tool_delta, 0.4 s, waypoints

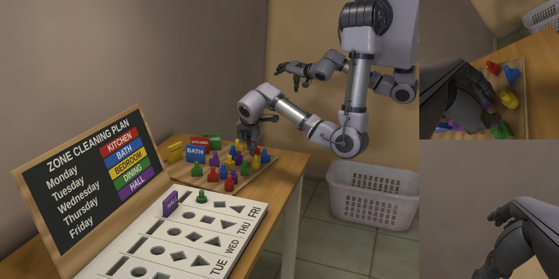R 345 533 1984, -19 73 65, -69 -57 45, 96, tips 15 -12 123, 26 105 124, 5 106 125, -16 106 122, -40 102 103. L 154 648 1490, 1 100 0, -3 0 -100, 25, tips 15 -26 125, 22 -67 125, 5 -66 125, -11 -40 66, -27 -38 59. Base. Camera 745, 0 38 92, 100 0 0

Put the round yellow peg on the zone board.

R500500500500500500500 L517474508500500502501t500500499i500500500m500499500r500500500l500500500 B500500500
